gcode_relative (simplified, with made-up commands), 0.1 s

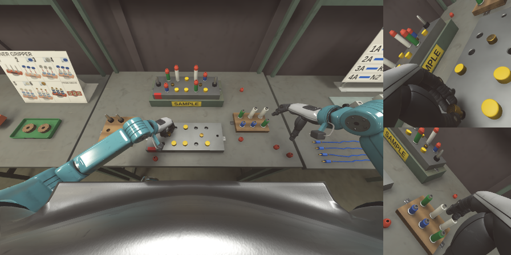R 360 -368 202, 0 0 -100, 98 20 0, 96, tips 15 -12 123, 23 106 124, 6 106 125. L 394 117 69, 4 0 -100, -86 50 -3, 12, tips 15 -34 124, 24 -61 124, 6 -61 125. Base. Head 0 60. Camera 97 0 636, 50 0 -87, 0 -100 0

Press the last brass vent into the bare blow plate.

T2 G91 G1 X-0.5 Y0.3 Z-4.0 A0.0 B0.0 C0.0 S0.0
